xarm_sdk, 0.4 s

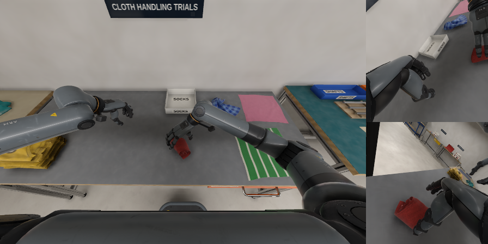R 437 13 887, -5 10 -99, -42 90 11, 96, tips 17 -13 122, 29 106 124, 6 107 125, -18 107 121. L 494 274 1009, 1 0 -100, -89 45 -1, 36, tips 17 -21 123, 26 -73 125, 6 -73 125, -15 -73 121. Base. Head 0 52. Camera 125 0 1456, 62 0 -79, 0 -100 0
right.set_servo_cartesian([437.2, 12.6, 886.5, 173.6, -0.1, -154.9])
right.set_gripper_position(850)
right.move_thumb(16.5, -12.7, 121.7)
right.move_index(29.0, 105.8, 123.5)
right.move_middle(5.6, 106.7, 124.7)
right.move_ring(-18.0, 106.9, 120.8)
left.set_servo_cartesian([493.8, 274.5, 1009.1, -179.5, 0.4, -116.8])
left.set_gripper_position(320)
left.move_thumb(17.0, -20.5, 123.4)
left.move_index(25.9, -73.3, 125.0)
left.move_middle(5.6, -73.1, 124.8)
left.move_ring(-14.9, -73.4, 121.4)
base.move(0.0, 0.0, 0.0)
head.move(-0.1, 52.0)

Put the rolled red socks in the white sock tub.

right.set_servo_cartesian([437.8, 10.9, 881.6, 174.0, 0.0, -154.8])
right.move_thumb(16.7, -13.0, 121.7)
right.move_index(29.2, 106.0, 123.8)
right.move_middle(5.6, 106.8, 124.7)
right.move_ring(-17.6, 107.0, 120.8)
left.set_servo_cartesian([493.9, 274.7, 1003.9, -179.5, 0.4, -116.8])
left.set_gripper_position(322)
left.move_thumb(17.0, -20.6, 123.4)
left.move_index(26.0, -73.2, 125.0)
left.move_middle(5.6, -73.0, 124.8)
left.move_ring(-15.4, -73.6, 121.4)
head.move(0.0, 52.0)
